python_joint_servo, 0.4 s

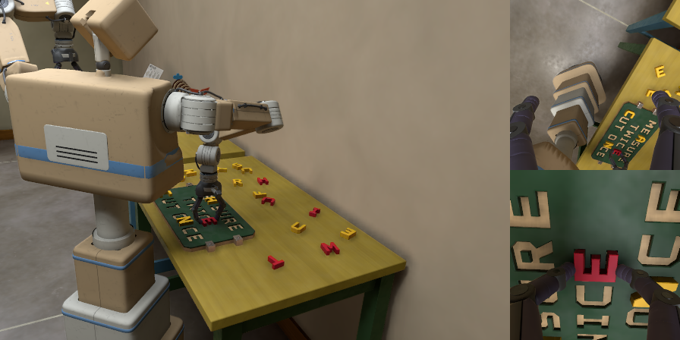R joints 82 29 -116 126 -70 -23 51, 242 -219 17, 0 -1 -100, -70 71 -1, 45, tips 0 -30 146, 0 31 146. L joints 165 37 -145 102 -84 51 -69, 321 384 402, 0 0 -100, 95 -31 0, 126, tips 0 75 146, 0 -74 147. Torso joints 590. Base. Camera -952 -719 701, 90 26 -36, 29 -95 5
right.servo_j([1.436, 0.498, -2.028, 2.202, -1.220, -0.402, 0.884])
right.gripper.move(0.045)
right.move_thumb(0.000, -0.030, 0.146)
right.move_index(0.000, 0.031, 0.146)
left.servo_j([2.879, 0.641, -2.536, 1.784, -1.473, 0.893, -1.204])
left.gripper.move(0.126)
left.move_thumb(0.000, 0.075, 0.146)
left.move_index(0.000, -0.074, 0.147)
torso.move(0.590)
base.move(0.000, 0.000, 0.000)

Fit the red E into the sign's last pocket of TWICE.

right.servo_j([1.453, 0.501, -2.020, 2.222, -1.232, -0.389, 0.902])
right.gripper.move(0.055)
right.move_thumb(0.000, -0.035, 0.146)
right.move_index(0.000, 0.036, 0.146)
